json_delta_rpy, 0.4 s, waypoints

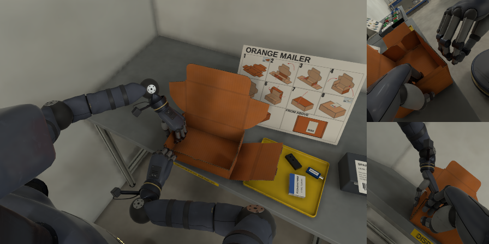R 433 114 918, 67 18 -72, 69 19 70, 8, tips 15 35 125, 21 58 126, 4 58 125, -13 59 122, -27 61 109. L 531 141 893, -14 0 -99, 1 100 0, 3, tips 17 -41 123, 18 -59 125, 4 -58 125, -12 -58 120, -28 -55 109. Base. Camera 111 -223 1675, 51 37 -78, 51 -86 -7

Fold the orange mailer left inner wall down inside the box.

{"right": {"position": {"x": 21.0, "y": -1.1, "z": 4.3}, "rotation": {"roll": 0.7, "pitch": -0.8, "yaw": 2.2}, "thumb": {"thumb_x": 0.5, "thumb_y": 0.0, "thumb_z": 0.0}, "index": {"index_x": 0.0, "index_y": -0.2, "index_z": -0.1}, "middle": {"middle_x": 0.0, "middle_y": 0.1, "middle_z": 0.0}, "little": {"little_x": -0.1, "little_y": -0.1, "little_z": 0.0}}, "left": {"position": {"x": 0.1, "y": 0.0, "z": -0.6}, "rotation": {"roll": 0.1, "pitch": -0.1, "yaw": 0.1}, "grip": 0.01, "thumb": {"thumb_x": 2.3, "thumb_y": -28.0, "thumb_z": -14.0}, "index": {"index_x": 1.7, "index_y": 19.7, "index_z": -8.0}, "middle": {"middle_x": 0.8, "middle_y": 9.5, "middle_z": -4.8}, "ring": {"ring_x": 0.3, "ring_y": 1.0, "ring_z": -0.3}, "little": {"little_x": 0.0, "little_y": -0.9, "little_z": 0.0}}, "base": {"forward": 0.1, "left": 0.0, "turn_left": 0.0}}
